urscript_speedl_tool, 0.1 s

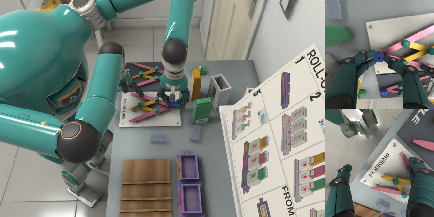R -146 789 590, 1 100 1, 75 -2 66, 126, tips 0 -75 146, 12 74 147, -12 74 147. L 34 780 584, 1 100 0, -99 1 15, 16, tips 0 17 146, 12 -17 147, -12 -16 147. Base. Camera 823, 0 81 58, 100 1 0

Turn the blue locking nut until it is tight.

speedl(in_tool([0.000, 0.000, 0.000, 0.00, 0.00, 0.00]), a=5) # right
rq_move(0) # right
set_thumb([0.000, 0.000, 0.000]) # right
set_index([0.000, 0.000, 0.000]) # right
set_middle([0.000, 0.000, 0.000]) # right
speedl(in_tool([-0.005, 0.002, -0.001, 0.02, 0.03, 2.02]), a=5) # left
rq_move(253) # left
set_thumb([0.000, 0.000, 0.000]) # left
set_index([0.000, 0.000, 0.000]) # left
set_middle([0.000, 0.000, 0.000]) # left
set_base([0.000, 0.000, 0.00])
